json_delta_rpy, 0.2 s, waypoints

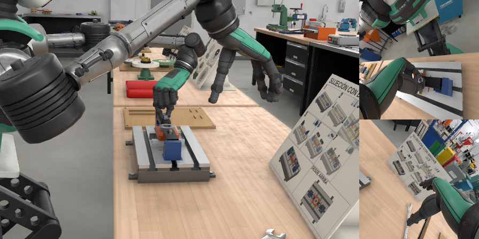R 467 -400 258, 0 1 -100, 100 0 0, 96, tips 15 -12 123, 21 106 124, 4 106 125, -13 107 122, -28 104 102. L 488 42 105, 1 -1 -100, 93 38 0, 4, tips 16 -34 124, 16 -60 125, 7 -45 63, -10 -42 56, -22 -42 51. Base. Camera 32 -1099 437, 39 88 -27, 92 -39 4

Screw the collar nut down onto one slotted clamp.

{"right": {"position": {"x": -0.2, "y": 0.5, "z": 0.4}, "rotation": {"roll": -0.4, "pitch": -0.1, "yaw": -0.2}}, "left": {"position": {"x": 0.3, "y": 0.2, "z": -0.2}, "rotation": {"roll": 0.2, "pitch": 0.1, "yaw": 0.9}, "grip": 0.00, "thumb": {"thumb_x": 0.1, "thumb_y": -11.5, "thumb_z": -3.7}, "index": {"index_x": 1.9, "index_y": 11.4, "index_z": -3.7}, "middle": {"middle_x": 0.0, "middle_y": -0.1, "middle_z": 0.0}, "ring": {"ring_x": -0.1, "ring_y": -0.2, "ring_z": -0.1}, "little": {"little_x": 0.7, "little_y": 0.8, "little_z": 0.3}}, "base": {"forward": 0.1, "left": 0.0, "turn_left": 0.0}}
